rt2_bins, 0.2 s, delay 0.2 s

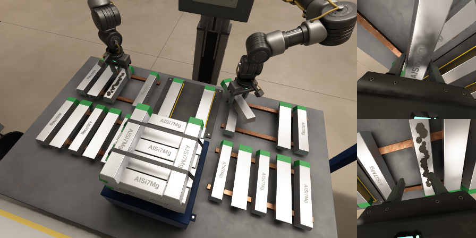R 513 -345 90, 0 1 -100, -1 -100 -1, 62. L 486 217 71, 0 1 -100, 57 -82 0, 54. Base. Camera 1132 115 788, -54 -15 -83, -29 96 2

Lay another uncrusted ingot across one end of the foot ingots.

0 127 92 131 127 127 130 112 122 104 128 127 129 156 154 128 128 128
